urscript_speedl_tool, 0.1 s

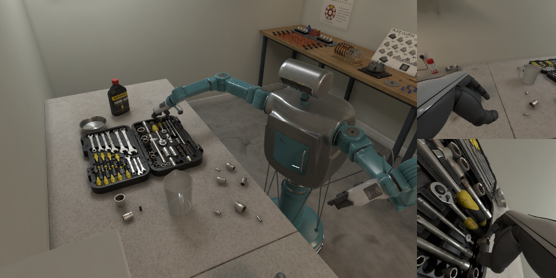R -279 917 1510, -12 92 36, -98 -6 -18, 5, tips 17 32 107, 18 59 108, 6 45 64. L 391 664 634, -36 79 50, 81 0 59, 17, tips 15 -24 124, 15 -70 126, 7 -43 74. Base. Camera 1807, 0 57 82, 100 -1 0

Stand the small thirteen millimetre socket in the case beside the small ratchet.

speedl(in_tool([0.000, 0.000, 0.000, 0.00, 0.00, 0.00]), a=5) # right
rq_move(245) # right
set_thumb([0.000, -0.010, 0.020]) # right
set_index([0.000, 0.010, 0.010]) # right
set_middle([0.000, 0.000, 0.000]) # right
speedl(in_tool([0.000, 0.000, 0.000, 0.00, 0.00, 0.00]), a=5) # left
rq_move(212) # left
set_thumb([0.000, 0.000, 0.000]) # left
set_index([0.000, 0.000, 0.000]) # left
set_middle([0.000, 0.000, 0.000]) # left
set_base([0.000, 0.000, 0.00])
